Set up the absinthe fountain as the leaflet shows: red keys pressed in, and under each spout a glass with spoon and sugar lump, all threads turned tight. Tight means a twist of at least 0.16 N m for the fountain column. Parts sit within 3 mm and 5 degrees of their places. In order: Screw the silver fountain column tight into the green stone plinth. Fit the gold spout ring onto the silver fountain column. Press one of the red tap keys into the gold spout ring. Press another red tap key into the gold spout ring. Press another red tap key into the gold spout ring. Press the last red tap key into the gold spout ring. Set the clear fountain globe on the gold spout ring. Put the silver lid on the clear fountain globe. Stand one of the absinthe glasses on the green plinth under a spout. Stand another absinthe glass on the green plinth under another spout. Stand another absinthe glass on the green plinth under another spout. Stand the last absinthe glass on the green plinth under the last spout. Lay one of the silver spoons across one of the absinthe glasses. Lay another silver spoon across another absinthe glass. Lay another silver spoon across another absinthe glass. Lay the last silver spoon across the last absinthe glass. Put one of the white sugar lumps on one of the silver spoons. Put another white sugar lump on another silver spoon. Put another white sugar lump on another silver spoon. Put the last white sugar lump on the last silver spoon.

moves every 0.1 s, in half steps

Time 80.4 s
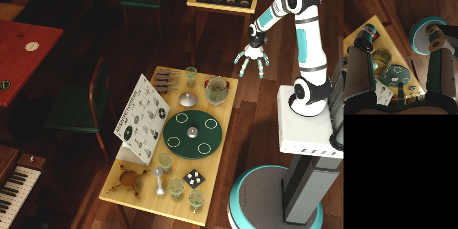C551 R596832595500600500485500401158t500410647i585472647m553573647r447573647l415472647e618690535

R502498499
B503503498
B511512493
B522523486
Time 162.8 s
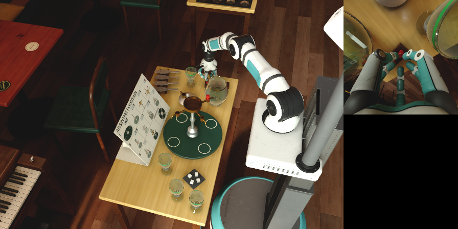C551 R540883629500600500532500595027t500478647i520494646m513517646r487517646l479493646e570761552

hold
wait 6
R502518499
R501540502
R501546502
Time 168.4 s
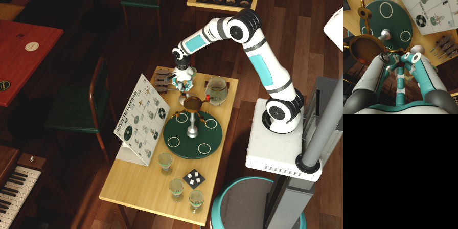C551 R502828554500600500533500594012t500487646i513496646m508512646r491512646l486496646e559696506

hold
hold
R502498499
hold
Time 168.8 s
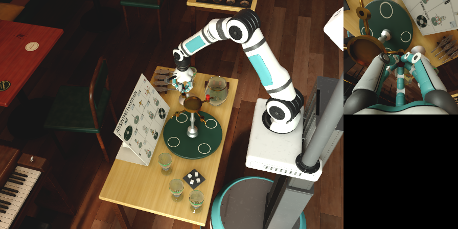C551 R502829554500600500533500594012t500487646i513496646m508512646r491512646l486496646e558697506

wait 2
R503498500m486480484l520507487
hold
R503498500
R504500502
hold
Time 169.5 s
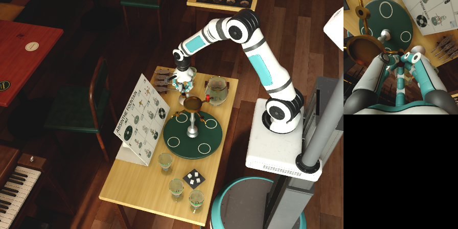C551 R502829555500600500533500594012t500487646i513496645m508512646r491512646l486496646e558697506

hold
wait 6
R502506499t500520488i476507483m483476480r517478481l524509483
R500516497t500520486i475507481m483475478r517477479l525509481
R500520497l526509481
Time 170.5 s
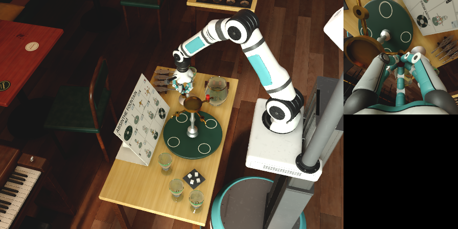C551 R502831554500600500533500594012t500487646i513496645m508512646r492512646l487496646e558698507

R502520499
R501516502496500498500
R498510504492500496500
R498510504490500497500
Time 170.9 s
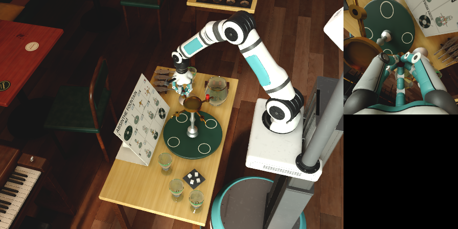C551 R501835555502600496533503594012t500487646i513496645m508512646r492512646l487496646e555701509

R500512503492500496500
R501514502
R502516499
R502516499
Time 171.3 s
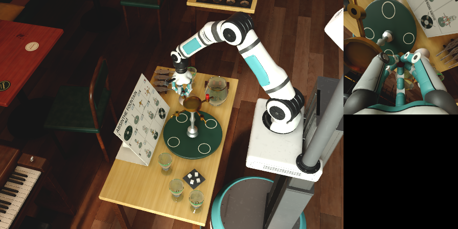C551 R501836555504600493533505594012t500487646i513495645m508511646r492512645l487496646e554703511

Rt500521487i475509481m483477480r517477480l527509480
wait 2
R502504499501500502500
R502494499
R503490498505500504500
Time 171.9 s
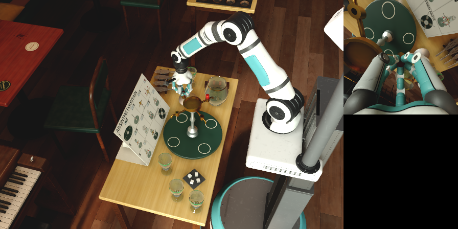C551 R501836555503600494533505594012t500487646i513496645m508511646r491512646l487496646e554702511

R504488495509500505500
R505484496509500505500
R503484498508500504500
hold
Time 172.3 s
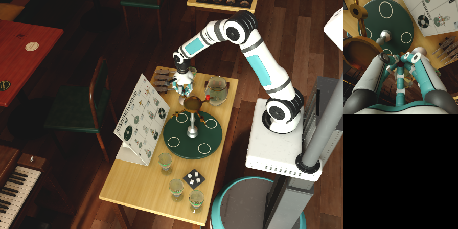C551 R502833554500600500533500595012t500486646i513496645m508511646r491512646l486495646e557699508

hold
R501496502
hold
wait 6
R502500503
